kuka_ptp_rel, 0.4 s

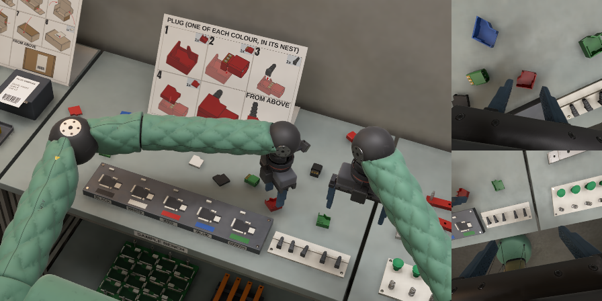R joints 98 59 -69 108 103 -115 53, 686 -356 227, 0 0 -100, 0 -100 0, 110. L joints 100 13 -93 84 100 -90 28, 806 -140 49, 0 0 -100, -69 -73 0, 49. Torso joints 461. Base. Camera -426 -402 1532, 65 21 -73, 36 -93 5

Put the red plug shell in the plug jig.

L: PTP_REL {A1 -0.51, A2 -0.03, A3 -0.19, A4 -0.10, A5 -0.45, A6 0.34, A7 -0.10}
